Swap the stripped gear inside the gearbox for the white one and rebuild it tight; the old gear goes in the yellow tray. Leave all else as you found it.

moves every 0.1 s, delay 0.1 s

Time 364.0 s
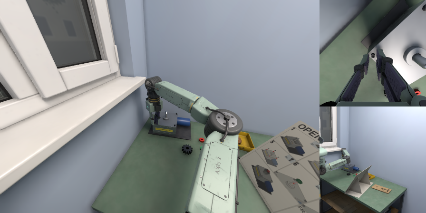C531 R495610386500600499584500554016e553563319

R501500503500438500500
R501500503500437500500
R500500503500438500500e497508504
R499500503500438500500e497500502
R498501503500438500500
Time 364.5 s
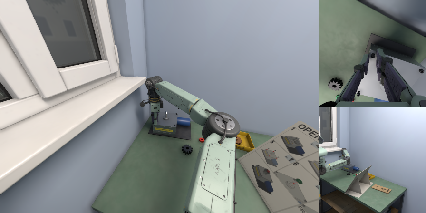C531 R496610388500600500488500599016e553567321

R498500503500437500500e497497501
R497500502500437500500
R497500501500439500500
R496500501500438500500
R497500500500438500500
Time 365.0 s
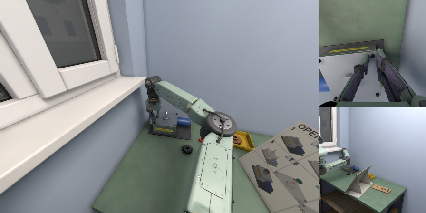C531 R494610389500600500403500522016e551567322

R497500499500442500491
R498500499500462500500
R499500500500483500500
hold
hold
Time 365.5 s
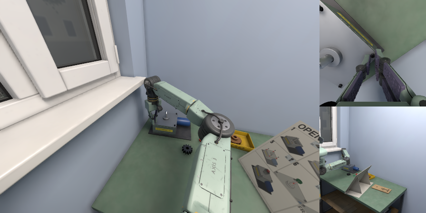C531 R493610389500600500416500446009e551569322

hold
R500500500500500500500
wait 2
R501500500500523500500
R502500501500547500500
R503500500500558500500
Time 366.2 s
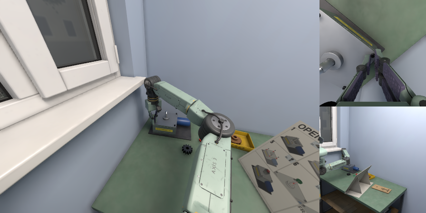C531 R493610389500600500410500456008e551568322

R503500500500558500500
R503500499500559500500
R503500498500558500500
R502500498500559500500
R502500497500558500500
